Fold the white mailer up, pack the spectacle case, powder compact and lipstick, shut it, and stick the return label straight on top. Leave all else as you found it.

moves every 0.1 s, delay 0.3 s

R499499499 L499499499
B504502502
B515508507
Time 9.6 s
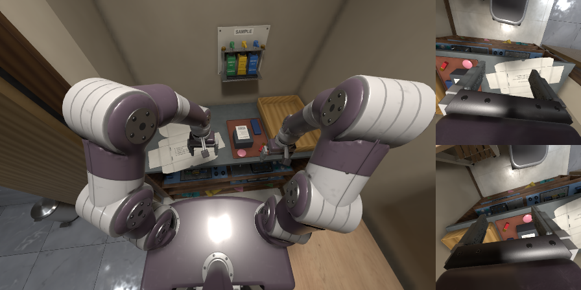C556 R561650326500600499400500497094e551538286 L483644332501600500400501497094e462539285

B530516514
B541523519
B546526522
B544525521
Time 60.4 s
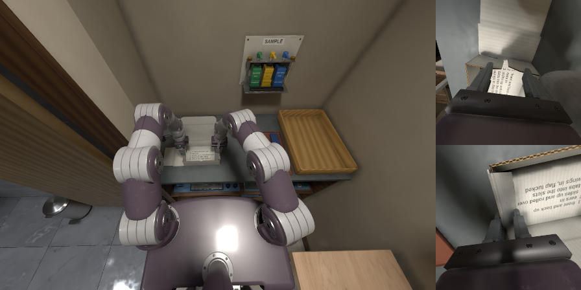C556 R499708372498600500400498496024e517597332 L443699371500600500495500600064e447586329

hold
hold
hold
hold
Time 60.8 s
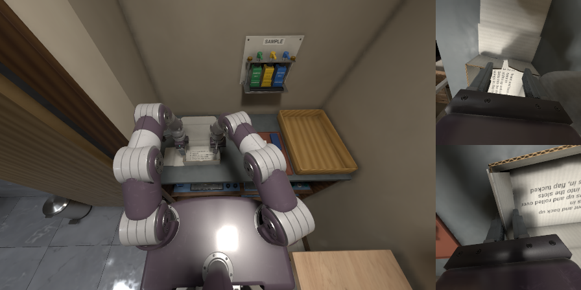C556 R500708372505600500400505496021e515598332 L444699371500600500495500600064e447586330

hold
hold
R501502501508500505508
R499502502515501512500
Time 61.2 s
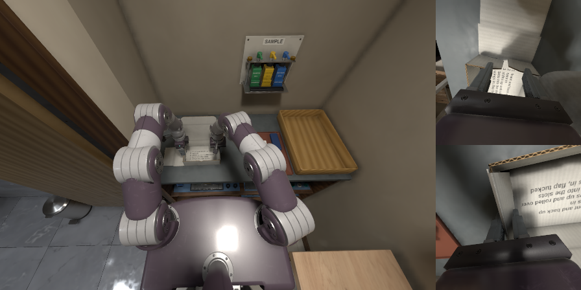C556 R500708372505600500400505496021e515598332 L444699371500600500495500600064e447586330

R498500502518501515500
R500498503518501512500
R503498504516502507500
R504499503515503504500
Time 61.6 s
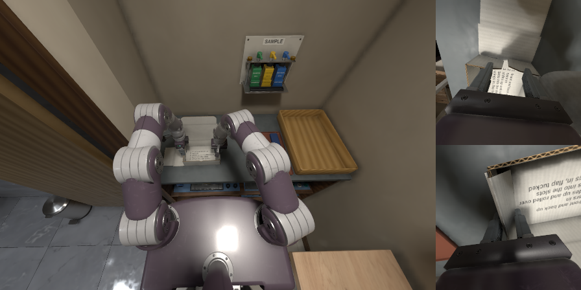C556 R498709373490598517401490496029e518593330 L443699371500600500495500600064e447586329

R503499501516502501500
R502500501517502497500
R502502502517502491500
R503504502515501484471
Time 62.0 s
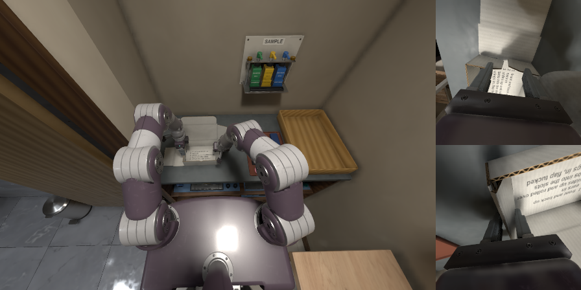C556 R499709374483590540401484496029e523599316 L443699371500600500495500600064e447586329

R505504500510501485500
R505502499504501492500
hold
hold
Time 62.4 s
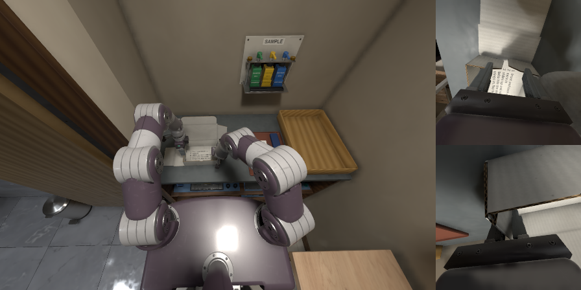C556 R500709375498581558400501495014e515600315 L443699371500600500495500600065e447586329

hold
R501502499
hold
hold
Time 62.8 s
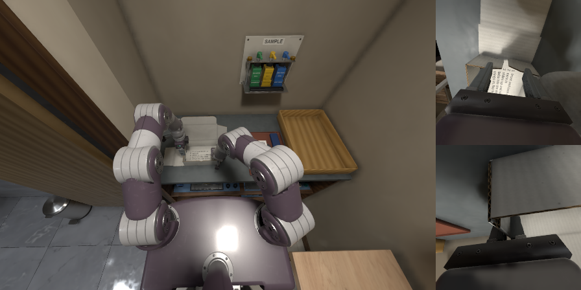C556 R500709375499581559400502496013e515600315 L443699371500600500495500600065e447586329

hold
hold
hold
R501504499501500498506
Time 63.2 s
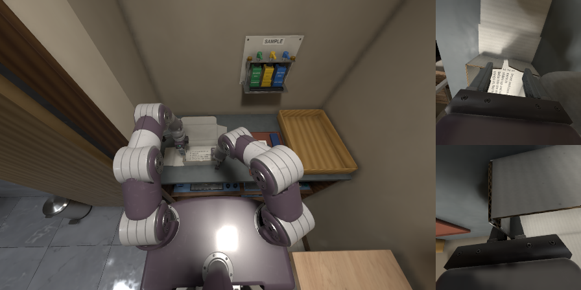C556 R500709375499581559400502496013e515600315 L443699371500600500495500600065e447586329

R501505500503500498500
R502507500505500498500
R502509500504501499506
R502511500504501499500
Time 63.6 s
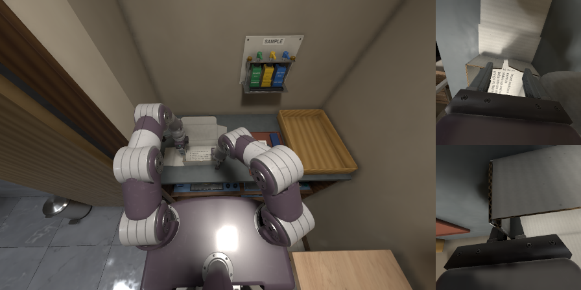C556 R500709375499579561400503495014e515601315 L443700371500600500495500600064e447586330

R502511499504500499500
R503513499504500499500
R503514499505500499500
R503514499
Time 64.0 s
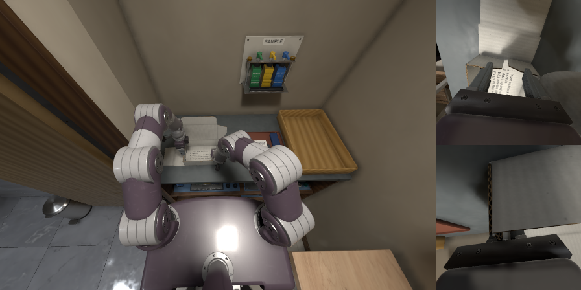C556 R500710376499576565400502496014e515603315 L443700371500600500495500600064e447586330

R503514499
R503513499504499498506
hold
hold
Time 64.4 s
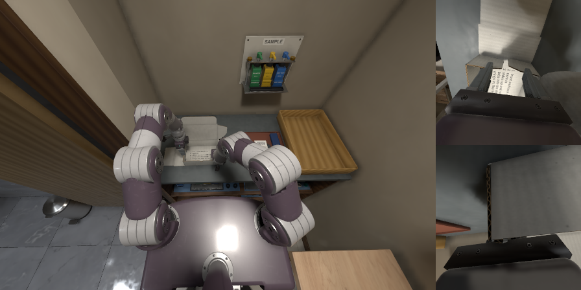C556 R500711376499575566400502496014e515604315 L443700371500600500495500600064e447586330

hold
hold
R503515499504500499509
R503517499
R503517499
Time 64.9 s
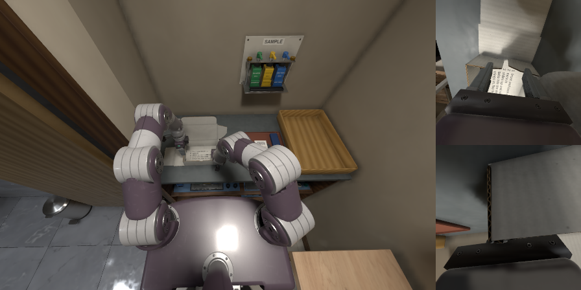C556 R500711376499575566400503496014e515604315 L443700371500600500495500600064e447586330

hold
hold
hold
hold
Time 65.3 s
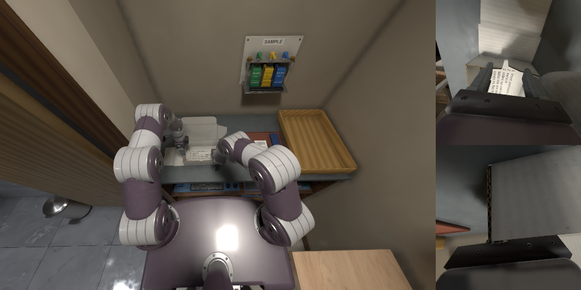C556 R500711376499576565400502496014e514604315 L443700371500600500495500600064e447586330

R503508499505500499504 L500494497
R505501499 L498482497499498500460
R513500496 L488481497500491500460
R521500493 L478490493500482500460
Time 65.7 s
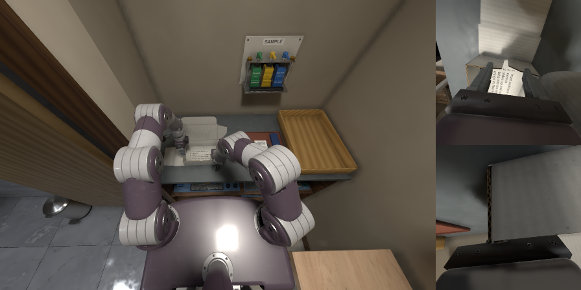C556 R500711376499576565400503496015e515604314 L444699370500600499495501600065e447585329

R526502490 L475496492500473500464
R527503491 L476499493500466501500
R526503492502500498500 L478501494500463501500
R526503492502501498500 L479504494500463501500
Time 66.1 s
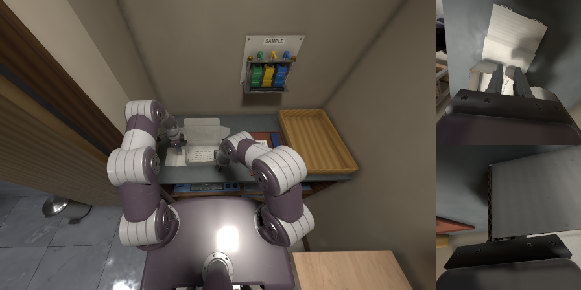C556 R507710373499574567400502496014e519602312 L436694368501600500470501596000e442580326

R526503491 L481509494500463501500
R525503492 L485513495500463501500
R517503494502500499500 L490518497501463501500
L494521498501463501500
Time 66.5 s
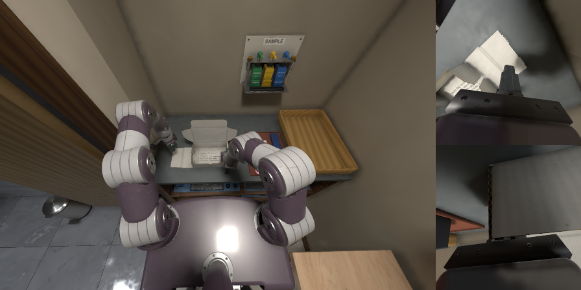C556 R517710369500574567400503498014e525601311 L426696365500600499425501566000e436582325

L498523499501463500500
L500523500501466500500
L501524499500479500500
L501523499
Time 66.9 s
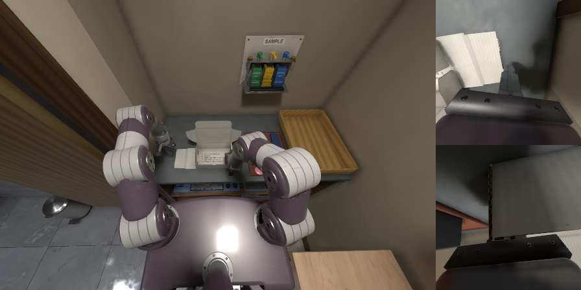C556 R521710368501574567400503498014e527601311 L423705365500600500401500516000e434589327

L501516499
L501509499
L501505499
L501504499
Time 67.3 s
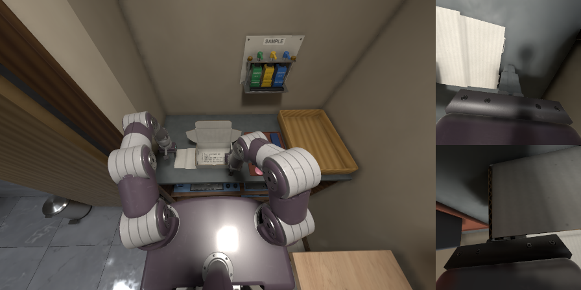C557 R521710368501574567400503498014e527600311 L423714364500600499400500497000e433597329

L501502500
hold
hold
L509501502
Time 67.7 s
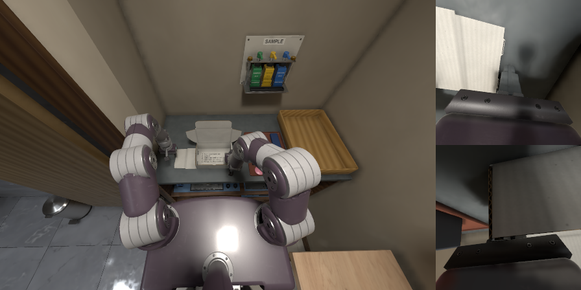C556 R521710368501574567400503498014e527601312 L423716364500600500400500498000e433599330

L515501504500501501500
L513501503
L507500501500501500500
L505494500
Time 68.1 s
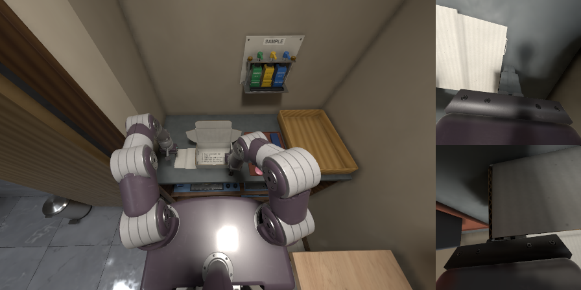C556 R521710369500574567400503498014e528601312 L426716366500600500400500498000e435599331

L506488499
L507486499500500497500
R500503500 L508487498500500494500
L510484498500500491500
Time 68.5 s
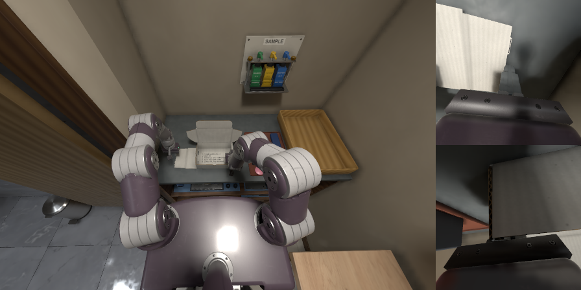C556 R521710368501575567400503498014e528601311 L427714366499600500400499499000e436597330

L514481498500500489500
L519479498500500487500
L519480498500500487500
L502485499500500493500
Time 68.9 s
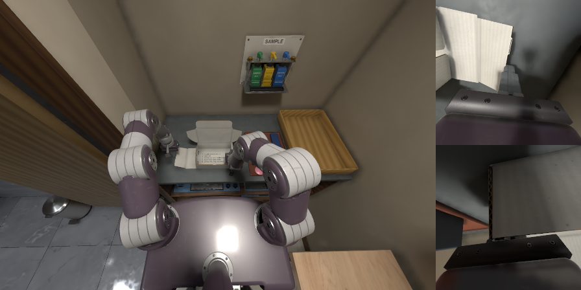C556 R521710368501575566400503498014e528601312 L429707366509600500400509499000e434591328

L483491499500500501500
L474504500500500507500
L474517500500500510500
L484528500500500509500
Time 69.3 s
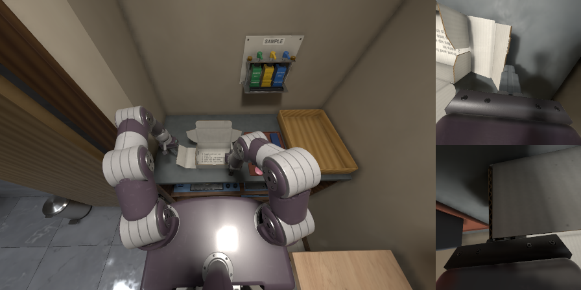C556 R521710368501575567400503498014e527601312 L430701366518598500402518499000e431587327

L494531500500500507500
L500521499
hold
hold
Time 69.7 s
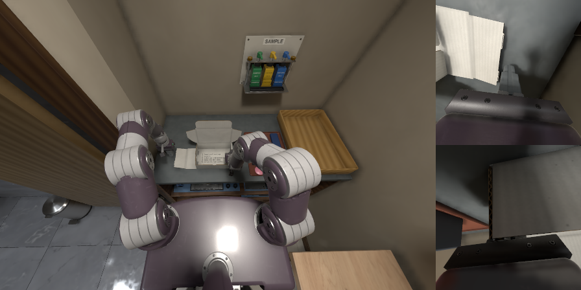C556 R521710368500575566400503498014e527600311 L422711366507600499400507499000e431596329

hold
L507501499501500499500
L514499498500499498500
L518489498500499495500
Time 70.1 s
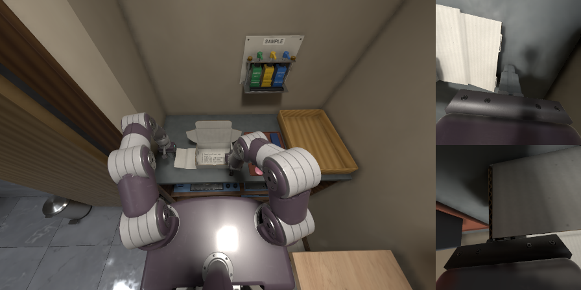C556 R521710368500574567400503498014e527601312 L423713366505600499400505499000e431597329

L520478499500500492500
L522473499500500489500
L525475499500500486515
L524477499500500485500
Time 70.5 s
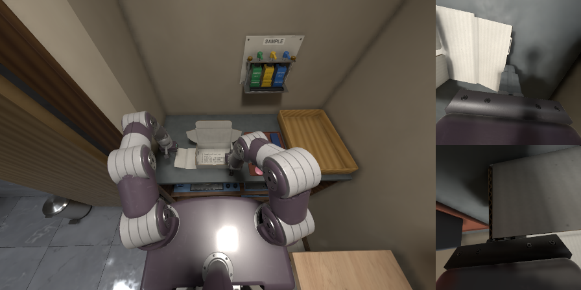C556 R521710368501575566400503498014e528601312 L429709366512599500401512498000e433593329

L522478499500500485536
L522480499500500489500
L524482499500500493527
L531487499500500495500
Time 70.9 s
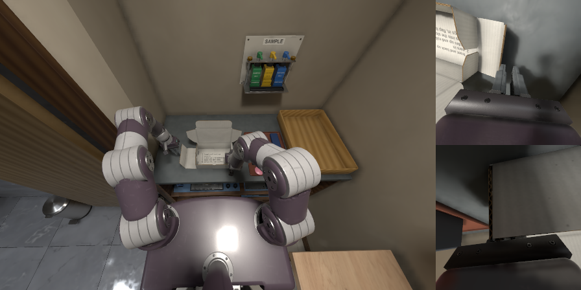C556 R521710368501575566400503498014e527601312 L438698366531595501405531499043e432587326

L537494500500500496515
L539505500499500497500
L538513500500500497485
L533514499
